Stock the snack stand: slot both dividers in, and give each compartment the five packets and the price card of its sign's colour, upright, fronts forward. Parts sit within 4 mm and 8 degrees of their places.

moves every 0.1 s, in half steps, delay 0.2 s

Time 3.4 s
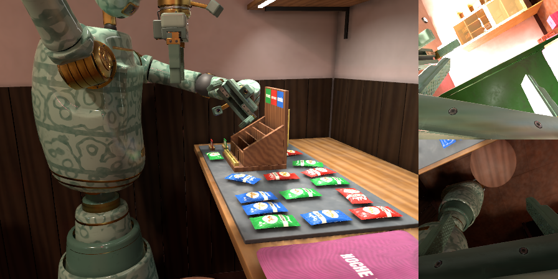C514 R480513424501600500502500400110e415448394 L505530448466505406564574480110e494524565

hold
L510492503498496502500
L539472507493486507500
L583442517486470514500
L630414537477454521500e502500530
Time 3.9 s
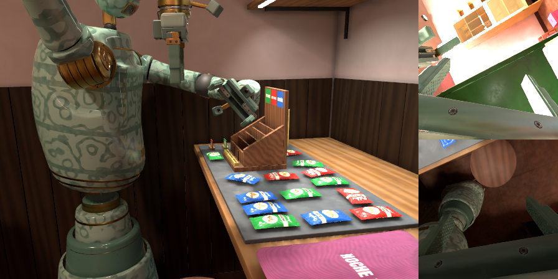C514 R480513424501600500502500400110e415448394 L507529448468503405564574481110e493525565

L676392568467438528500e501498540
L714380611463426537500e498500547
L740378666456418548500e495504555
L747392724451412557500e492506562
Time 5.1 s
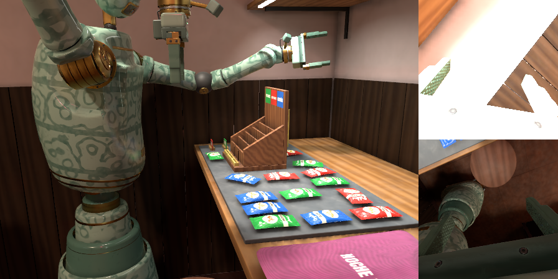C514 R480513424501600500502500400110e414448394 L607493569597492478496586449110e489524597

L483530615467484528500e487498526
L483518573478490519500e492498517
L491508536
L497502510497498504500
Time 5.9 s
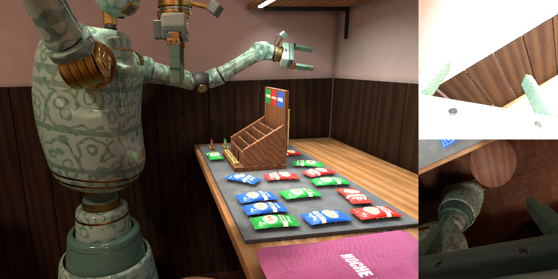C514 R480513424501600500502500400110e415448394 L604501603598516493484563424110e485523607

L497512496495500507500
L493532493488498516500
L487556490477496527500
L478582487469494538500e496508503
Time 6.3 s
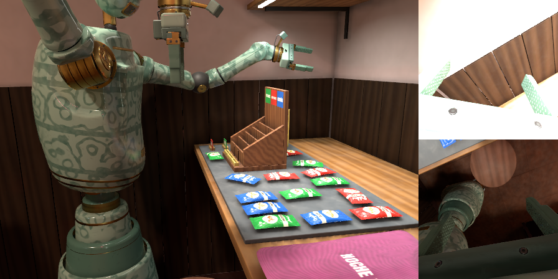C514 R480513424501600500502500400110e415448394 L604503602598519492482561422110e484524607

L466602486464488549500e495508505
L452612488463482557500e495508505
L440616490462476562500e496510503
L427616495464470565500e496512503
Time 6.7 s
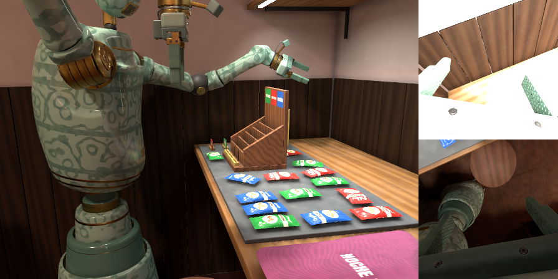C514 R480513424501600500502500400110e415448394 L600518600591541491474539412110e484526607

L417608501472464564500e496512501
L416594507482462559500e496510501
L417580511489462554500
L425562514494466545500
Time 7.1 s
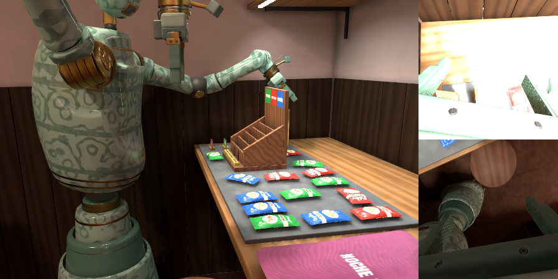C514 R480513424501600500502500400110e415448394 L584544599563577494487503401110e482529608

L439544514498470534500
L455530512501478526500
L473516508502486516500
L486506504501494508500
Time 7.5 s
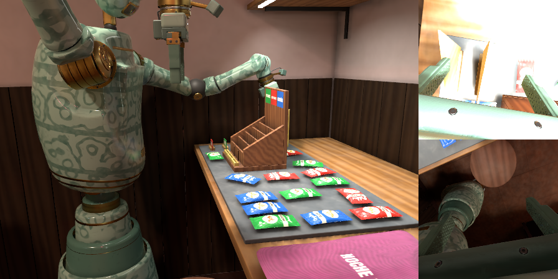C514 R480513424501600500502500400110e415448394 L569556601539592503511499401110e481531608

hold
hold
hold
hold
hold
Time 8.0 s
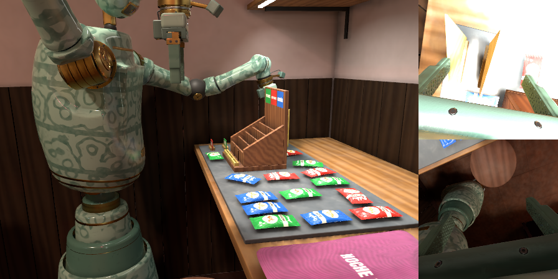C514 R480513424501600500502500400110e415448394 L567558602534594505515500401110e481531608

L502510498500500500460
L502524498500500500460
L501540496498502500460
L502550498498502498464
L502546498
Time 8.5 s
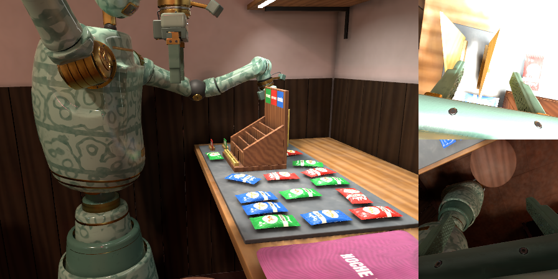C514 R480513424501600500502500400110e415448394 L567561602534594505515500401056e481532608

L500532500
L500516500
hold
hold
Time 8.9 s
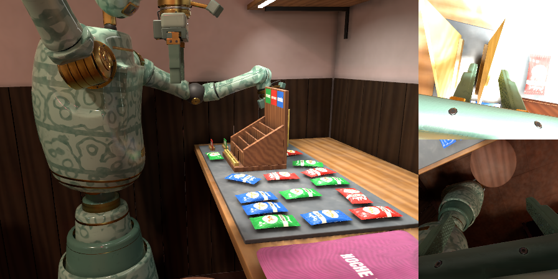C514 R480513424501600500502500400110e415448394 L568570601534594504514499401034e479536607

hold
hold
L498498500
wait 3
L498498498500500500466
hold
hold
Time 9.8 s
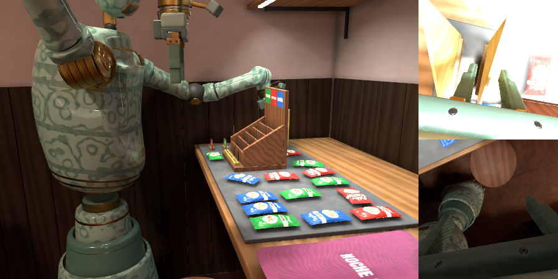C514 R480513424501600500502500400110e415448394 L568570601534594504514499401034e479536607

hold
hold
L500500500
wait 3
L500484500
L500464500
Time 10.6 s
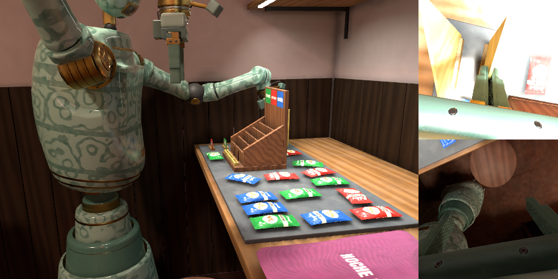C514 R480513424501600500502500400110e415448394 L568570601534594504514499401003e479536607

L494438497498500500500
L485420490496498503500
L467402478493494507500
L449394468493490511500
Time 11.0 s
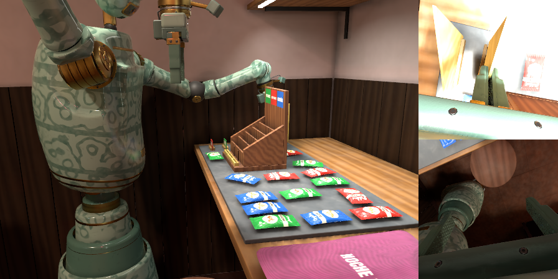C514 R480513424501600500502500400110e415448394 L567561601534594504514499401003e480534608

L439396466500482514500e509444519
L437406466508472515500e506414531
L437422468516466514500e501392536
L438436470522462511500e500380528
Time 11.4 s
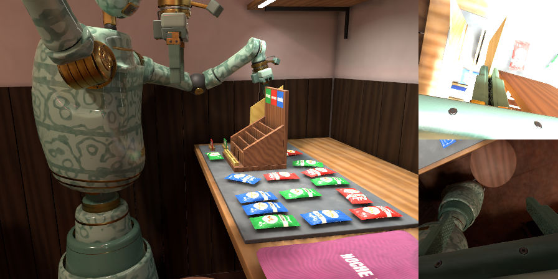C514 R480513424501600500502500400110e415448394 L557541595527596505524498403003e482525610

L437448466525462509500e500378512
L440458457525466505500e499382496
L446470445518480502500e498398486
L453484432510496497500e498426484
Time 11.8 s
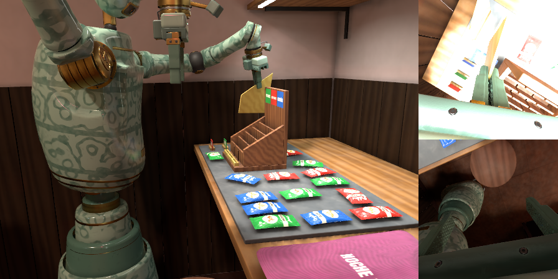C514 R480513424501600500502500400110e415448394 L546530588518596523545513412003e482503616

L465502416493520493500e501476492
L477516402481542490500
L492526406476550489500
L502528421478548487500
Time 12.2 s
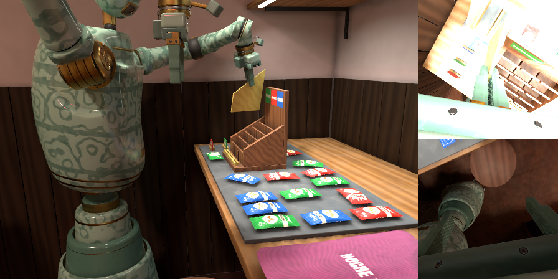C514 R480513424501600500502500400110e415448394 L536526575519593531548518414003e481488614

L507526447485536490500
L510522470489522493500
L507514489496510497500
hold
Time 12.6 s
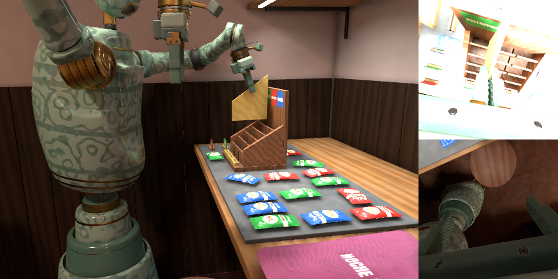C514 R480513424501600500502500400110e415448394 L536532558533594508517502402003e483499614

hold
hold
L500500500
L504506497
L506510497
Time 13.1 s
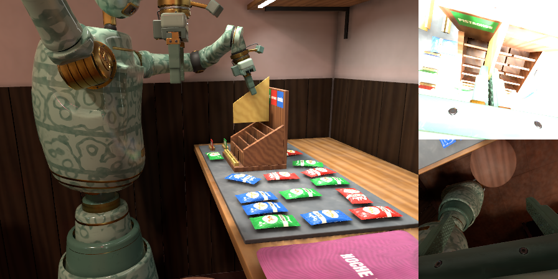C514 R480513424501600500502500400110e414448394 L537533557535594506515500401003e483502614

L504510497
L502508500
L500506500
L500506500
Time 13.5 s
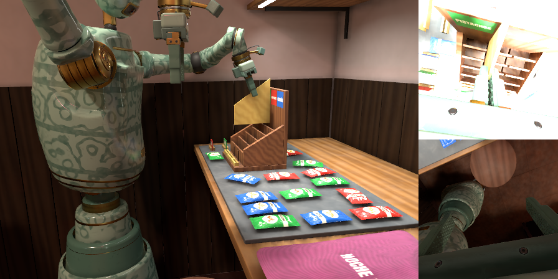C514 R480513424501600500502500400110e414448394 L538535557534594506515500401003e483503614

L500508500
L500510500
L500514502
L500500500
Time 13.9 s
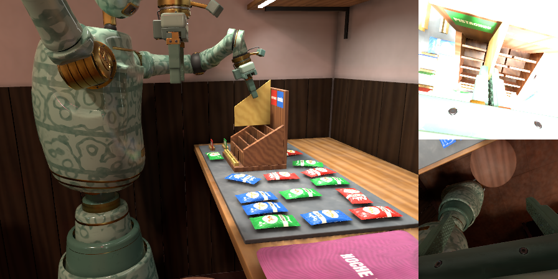C514 R480513424501600500502500400110e414448394 L538536557535594506515500401003e483504614

hold
hold
hold
hold
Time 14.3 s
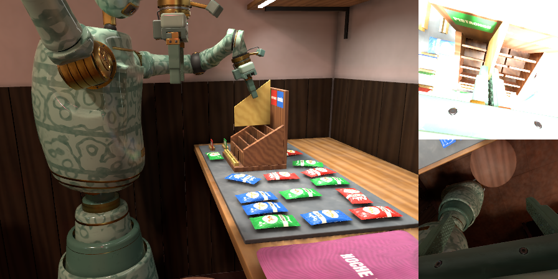C514 R480513424501600500502500400110e415448394 L538536557535594506515500401003e483504614

L500500502
L500498502
L501498504498500502500
hold
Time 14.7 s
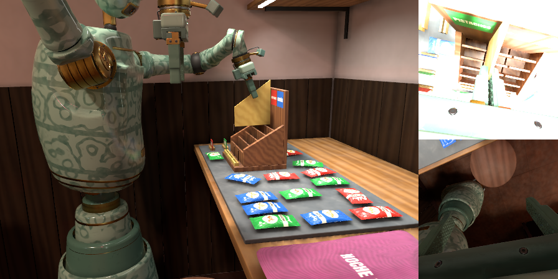C514 R480513424501600500502500400110e414448394 L538536557535594506515500401003e483504614

L498502502
L498506500
L498510500
L500510500
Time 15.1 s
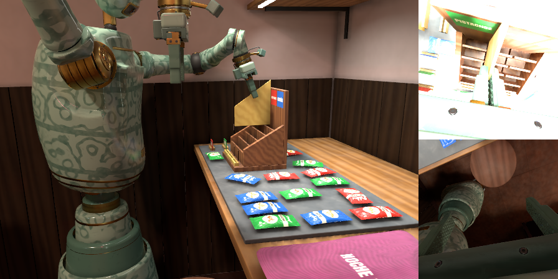C514 R480513424501600500502500400110e414448394 L538536557534594505515500401003e483504614

L500512500
L500510500
L498510500
L498510500
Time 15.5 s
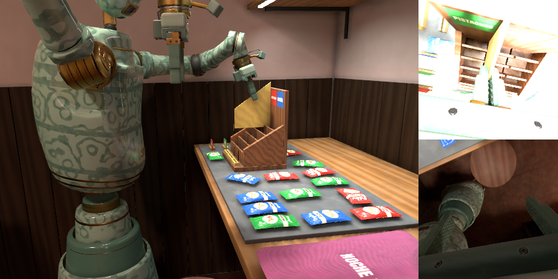C514 R480513424501600500502500400110e414448394 L538538557534594505515500401003e483506614

L498510500
L500510500
L500510500
L500512500
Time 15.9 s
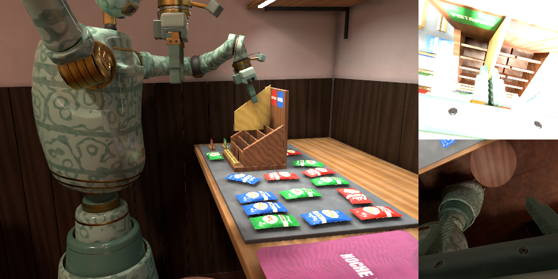C514 R480513424501600500502500400110e414448394 L538541557534594505515500401003e483507614

L498512500
L498510500
L498510500
L500510500
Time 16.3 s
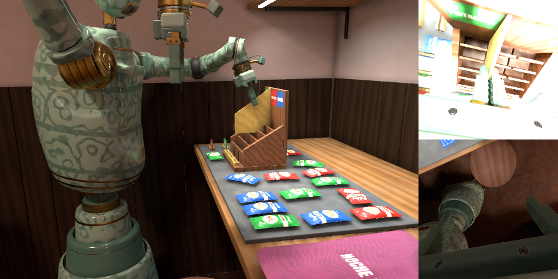C514 R480513424501600500502500400110e414448394 L538543557534594505515500401003e482509615

L500510500
L500510500
L498510500
L498510500
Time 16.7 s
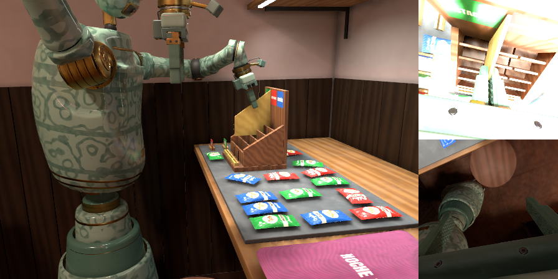C514 R480513424501600500502500400110e414448394 L538546557534594505515500401003e482510615

L500512500
L500512500
L500510500
L498508500
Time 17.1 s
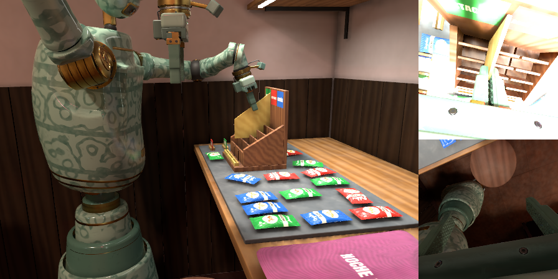C514 R480513424501600500502500400110e414448394 L538549557534594505515500401003e482512615

L498512500
L500500500
L500500500
hold
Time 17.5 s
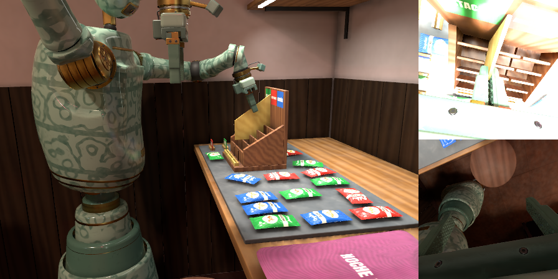C514 R480513424501600500502500400110e414448394 L538550557534594505515500401003e482512615

hold
hold
hold
hold
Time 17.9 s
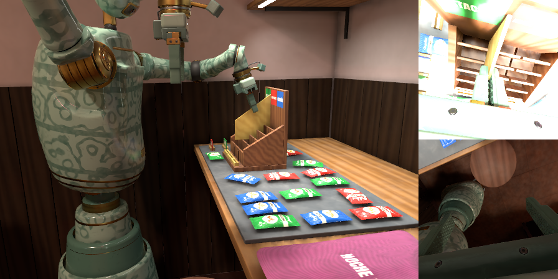C514 R480513424501600500502500400110e415448394 L538550557534594505515500401003e482512615

L498498502
L498496502
L498498502
L500504500
L500510500
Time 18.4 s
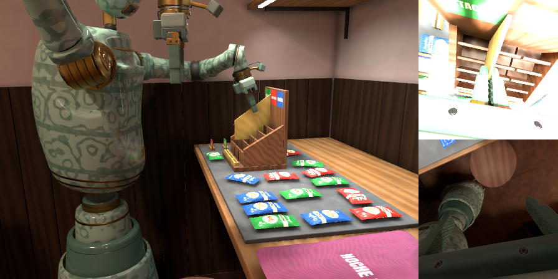C514 R480513424501600500502500400110e414448394 L538549557534594505515500401003e482512615

L500510500
L498510500
L498510500
L500512500
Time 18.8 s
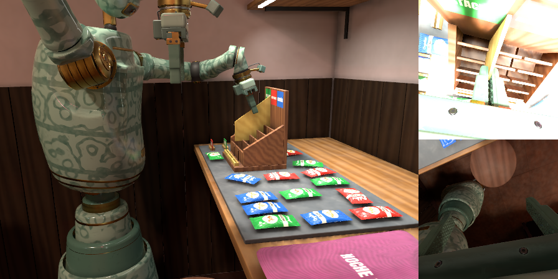C514 R480513424501600500502500400110e414448394 L538551557534594505515500401003e482513615

L500512500
L500510500
L498510500
L498510500
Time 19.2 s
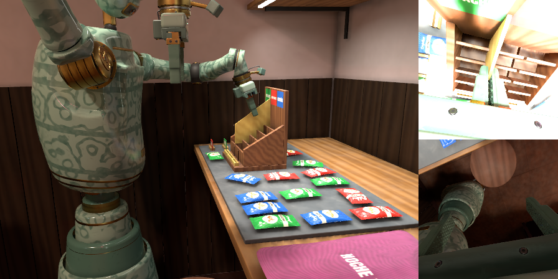C514 R480513424501600500502500400110e414448394 L538554557534594505515500401003e481515615

L498510500
L500510500
L500512500
L498512500
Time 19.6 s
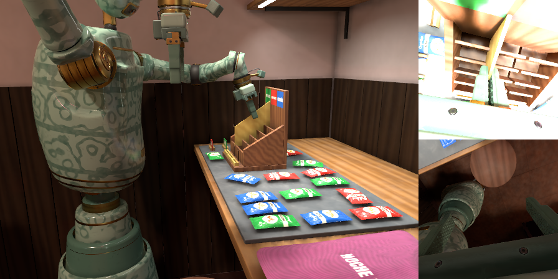C514 R480513424501600500502500400110e414448394 L538556557534594505515500401003e481516615

L498512500
L500510500
L500510500
L498510500
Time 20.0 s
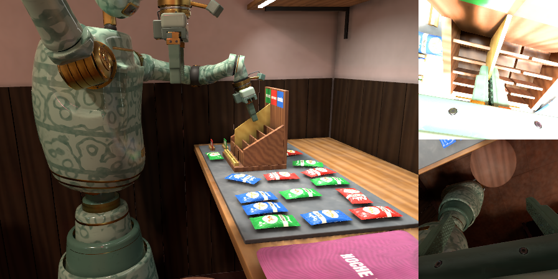C514 R480513424501600500502500400110e414448394 L538559557534594505515500401003e481518615

L498512500
L498510500
L500510500
L500510500
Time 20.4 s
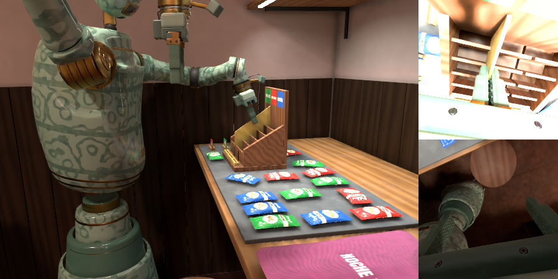C514 R480513424501600500502500400110e414448394 L538561557534594505515500401003e480519615

L500512500
L498510500
L498510500
L498510500
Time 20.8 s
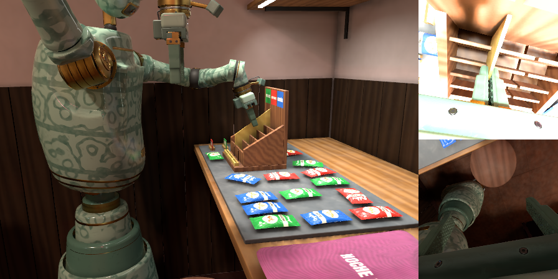C514 R480513424501600500502500400110e414448394 L538563557534594505515500401003e480520615

L500512500
L500508500
hold
hold
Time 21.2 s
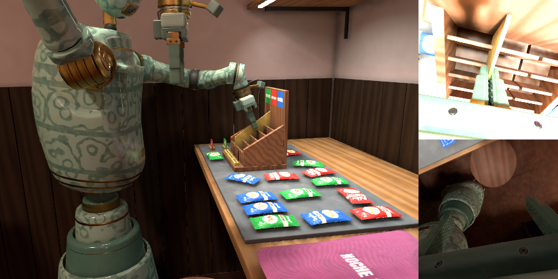C514 R480513424501600500502500400110e414448394 L538566557534594505515500401003e480522615

L500500500
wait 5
L500500502500500500523
hold
hold
